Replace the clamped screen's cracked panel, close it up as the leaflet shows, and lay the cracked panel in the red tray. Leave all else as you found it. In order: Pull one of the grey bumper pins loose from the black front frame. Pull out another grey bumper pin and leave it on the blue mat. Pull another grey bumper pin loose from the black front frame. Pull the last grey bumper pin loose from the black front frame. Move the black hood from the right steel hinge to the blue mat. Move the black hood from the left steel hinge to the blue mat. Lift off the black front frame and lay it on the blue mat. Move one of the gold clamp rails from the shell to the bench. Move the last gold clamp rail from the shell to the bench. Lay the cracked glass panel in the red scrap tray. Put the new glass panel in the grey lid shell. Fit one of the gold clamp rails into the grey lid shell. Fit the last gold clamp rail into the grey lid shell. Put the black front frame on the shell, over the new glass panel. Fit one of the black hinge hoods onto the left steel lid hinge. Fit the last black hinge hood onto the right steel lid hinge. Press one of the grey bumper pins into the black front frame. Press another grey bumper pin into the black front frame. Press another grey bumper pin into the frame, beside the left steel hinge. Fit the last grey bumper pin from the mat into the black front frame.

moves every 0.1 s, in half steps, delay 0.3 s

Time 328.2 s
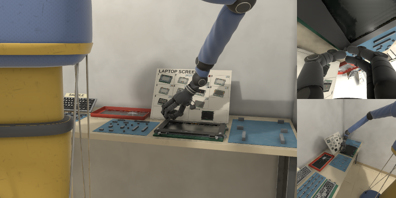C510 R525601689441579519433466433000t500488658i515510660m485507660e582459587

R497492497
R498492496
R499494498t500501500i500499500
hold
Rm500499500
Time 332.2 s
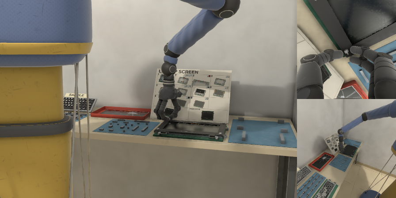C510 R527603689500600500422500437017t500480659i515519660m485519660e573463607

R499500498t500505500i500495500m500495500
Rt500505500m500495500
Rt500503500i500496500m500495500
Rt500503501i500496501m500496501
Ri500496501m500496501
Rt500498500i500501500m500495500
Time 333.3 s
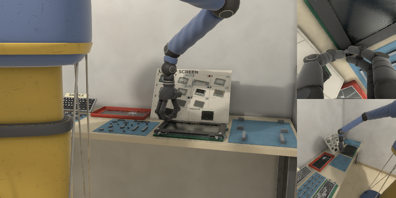C510 R527604689500600500422500437003t500485659i515512660m485509660e573463607

Rm500499500
R499496498m500500501
R499494498
R501494493
R502496490
R500498491
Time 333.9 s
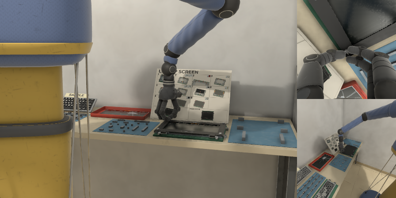C510 R527604689500600500422500437002t500486658i515512660m485510659e573463607

hold
hold
R499500498
hold
R499498498
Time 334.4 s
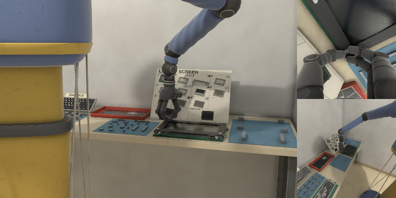C510 R527604688500600500422500437002t500486658i515512660m485510660e573463606

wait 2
Rt500501500
Ri500499500
Rt500499500i500501500m500501500
Rt500497500i500502500m500503500
Rt500496500i500504500m500504500
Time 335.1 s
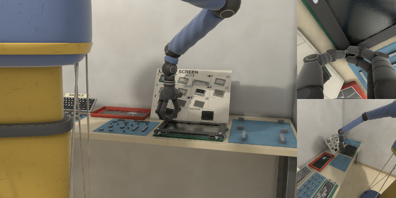C510 R527604688500600500422500437002t500486658i515512660m485510660e573463606

Rt500495500i500505500m500505500
Rt500487502i500514501m500514501
R497496497t500486502i500515501m500516501
Rt500487502i500513500m500514500
Rt500491502i500505500m500504500
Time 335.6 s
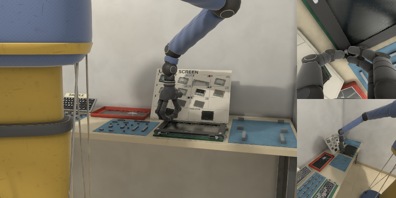C510 R527604688500600500422500437009t500482658i515515659m485513659e573463606

Rt500501499i500500501m500499500
Rt500505499i500498501
Ri500497501m500498501
Rt500503500
Ri500498501
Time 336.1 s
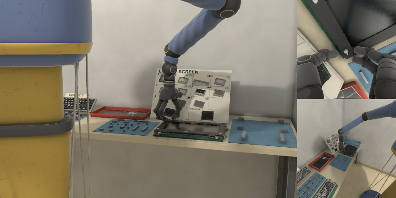C510 R527604688500600500422500437039t500467660i515529659m485527660e573463606

hold
R499498498500502500500
R499496498500514500500
R500492496500530500500
R500492496500538500500e500500500
R498494496500540500500e499500503
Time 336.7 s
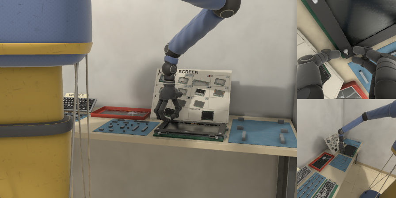C510 R527603688500600500422500438031t500473659i515526660m485526660e573463606

R497496497500538500500
R498496496500538500500
R498494496500538500500
R498494496500538500500
R498496496500538500500
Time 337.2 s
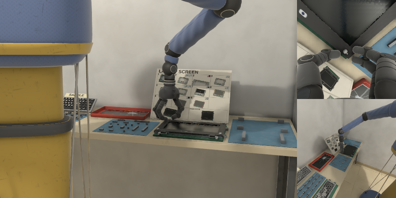C510 R527603688500600500406500465030t500473659i515525661m485526661e574463606

R497496497500538500500
R497496499500538500500
R497496499500538500500
R497496497499538498500
R495494498500536500500
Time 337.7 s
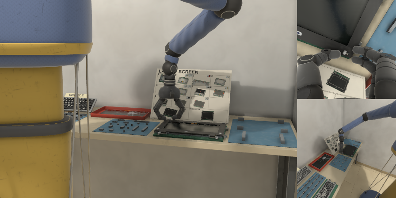C510 R527602687500600500400500499030t500473659i515525661m485526661e574464605

R496494500500524500500
hold
hold
hold
R496496500
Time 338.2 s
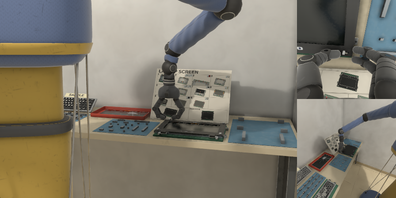C510 R527602687500600500404500529030t500473659i515525661m485526661e574465604

R493496499
R491496500
R493496499
hold
hold
R501500497
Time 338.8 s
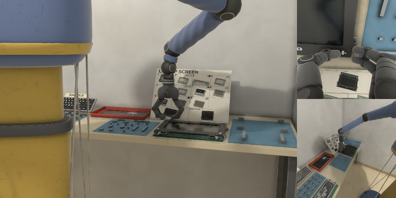C510 R526602687500600500405500530030t500473659i515525661m485526661e574465605

R503502497
R503504497
R499504498
hold
R495496498
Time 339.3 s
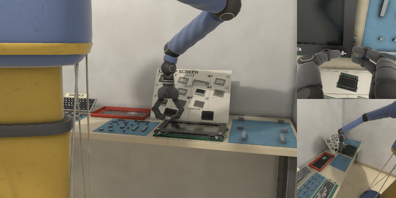C510 R526603687500600500405500530030t500473659i515525661m485526661e573465605

R493494499
hold
R496494500
R496494500
hold
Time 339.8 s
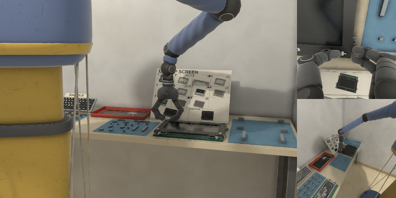C510 R526603688500600500405500530030t500473659i515525661m485526661e573466605

hold
hold
hold
R497496499
hold
hold
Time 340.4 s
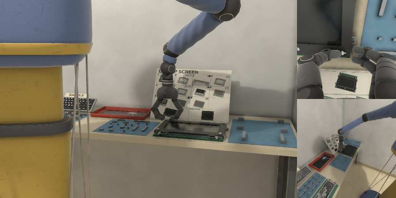C510 R525603688500600500405500530030t500473659i515525661m485526661e573466605

R499496498
hold
hold
hold
R497494499
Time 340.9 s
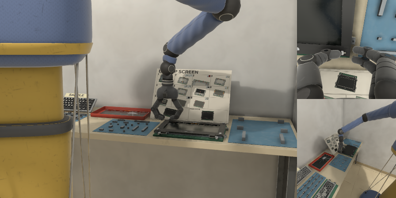C510 R525603688500600500405500530030t500473659i515525661m485526661e573466605

R496494500
R496494500
R496494500
R496494500
R496494500
